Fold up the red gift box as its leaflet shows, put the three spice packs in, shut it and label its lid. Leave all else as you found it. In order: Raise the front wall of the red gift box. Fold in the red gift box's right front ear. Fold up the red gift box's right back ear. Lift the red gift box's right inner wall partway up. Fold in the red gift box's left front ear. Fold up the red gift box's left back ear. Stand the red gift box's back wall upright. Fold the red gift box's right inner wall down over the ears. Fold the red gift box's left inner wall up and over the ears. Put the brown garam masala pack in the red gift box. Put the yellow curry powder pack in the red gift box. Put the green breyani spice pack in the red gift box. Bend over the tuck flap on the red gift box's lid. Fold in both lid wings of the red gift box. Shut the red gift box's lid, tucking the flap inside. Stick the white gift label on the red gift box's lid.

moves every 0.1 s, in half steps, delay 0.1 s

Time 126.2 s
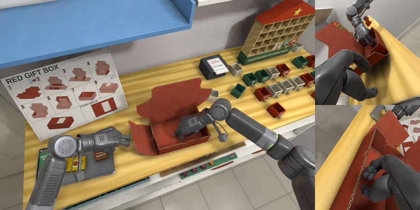C556 R533695344497599511402499479018t515532623i523563624m506567625r490540564l478539558e617651299 L465676323526594524410532469046t515486625i523426625m506426625r490460566l478461560e417655234

L547512515506500481500t500495500
Rt500495501 L550506518506500481500t500495500i500501500m500501500
Rr500500501 L558502520506500483500t501487498i500506499m500505499r500500498l500499498
L562496521506500485500t500499500i500499500m500499500r500500501l500499500
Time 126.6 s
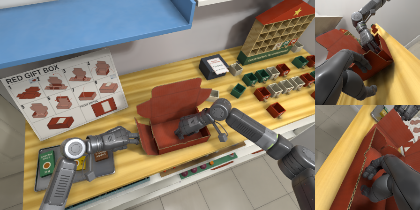C556 R533695344497599511402499479018t515532623i523563624m506567625r490540565l478539558e617652299 L477678327540587528417547471033t516478624i523430625m506430625r490460565l479461559e424663236

L564496521506500485500r500500501l500500501
L560498521504500486500t499505501m500495501
L552504518503500492500m500496501
L548508517502500496500m500499500
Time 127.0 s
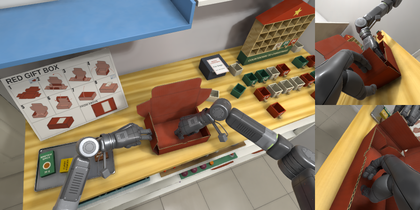C556 R533695344497599511402499479018t515532623i523563624m506567625r490540565l478539558e617652299 L489677330547582531421555473038t515480625i523427625m506426625r490460566l479461560e430668240

L549510515500500496500
L540508516m500501500
L531506513500500502500i501499500
L527504515500500504500i501497501e504494517
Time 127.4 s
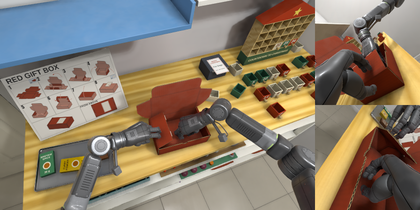C556 R533695344497599511402499479019t515532623i523563624m506567625r490540565l478539558e617652299 L498679333549582531422557473038t515480625i523429625m506426625r490460566l479461560e434670243

L525506515499500506500e504492517
L519508512495500513500
L515508508491500523500i500498500
L511508505489500531500
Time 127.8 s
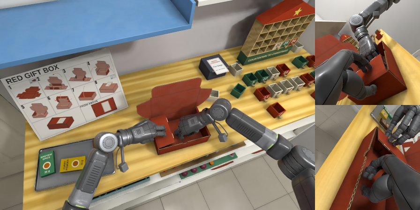C556 R533695344497599511402499479019t515532623i523563624m506567625r490540565l478539558e617652299 L501680335543585529419551472039t515480625i524426626m506426626r490460566l479461560e435668246

L510510505488500535500
L509508507488498533500
L511508505488500533500
L510510505488500533500i500501500
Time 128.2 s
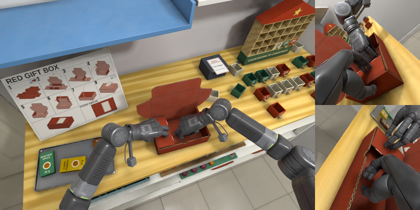C556 R533695344497599511402499479018t515532623i523563624m506567625r490540565l478539558e617652299 L502682335519596521408525469039t515480625i524425625m506426625r490460566l479461560e435659255

L508512505488500535500
L508512505488500533500
L506512505490500533500i500501500
L506514505491500531500
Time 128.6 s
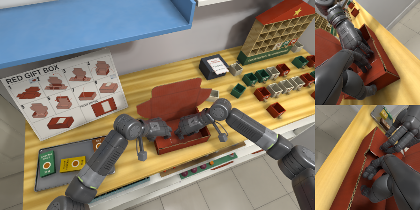C556 R533695344497599511402499479018t515532623i523563624m506567625r490540565l478539558e617652299 L503684335496599513405500468039t515480625i524426625m506426625r490460566l479461560e439653263

L506514505489500531500i500501500
L504510502491500525500
L502506502
hold
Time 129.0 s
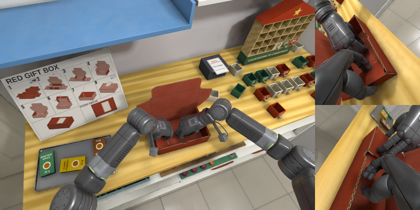C556 R533695344496599511402499479018t515532623i523563624m506567625r490540565l478539558e617652299 L503686336479597508407483468039t515480625i524427625m506426626r490460566l479461560e443649268

hold
Lt500498500m500501500
L500504502500500502500t500494500m500505500
L500506502498500504500t500498500
L498508502498502504500t501493499i500503500m500503499l500500499
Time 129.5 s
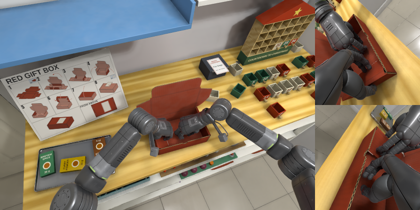C556 R533695344496599511402499479018t515532623i523563624m506567625r490540565l478539558e617652299 L503686336478597508407482468037t515479625i524427625m506427626r490460566l479461560e443649269

L498508502498502504500t501493498m500503498r500500498l500500498
L498506502
L498504502t500492499i499504499m500505499r500500498l500500498
L498504500t500491499i499505499r500499498
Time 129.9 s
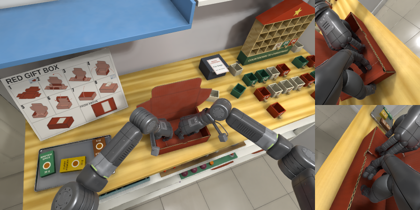C556 R533695344496599511402499479018t515532623i523563624m506567625r490540565l478539558e617652299 L503687336476597506407479469033t515477624i524429625m506429625r490460564l479461558e444649269

L498504500t501490498l500499498
Lt501490498i500505499m500505499r500499498
L498504502t501489498i500505499m500506499
Lt501488498i500506499r499500498l500500499
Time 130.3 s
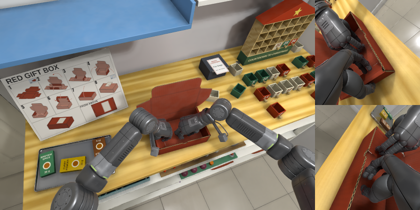C556 R533695344496599511402499479018t515532623i523563624m506567625r490540565l478539558e617652299 L502687335476597506407479469028t515474624i523431625m506431625r490459562l478460556e443649269

L500506502t502487497i499506499m500506498
Lt502486497i499506499m499507498
L500506502t502485496i499506499l501500499
Lt502484496i500506499m500506499r500499499
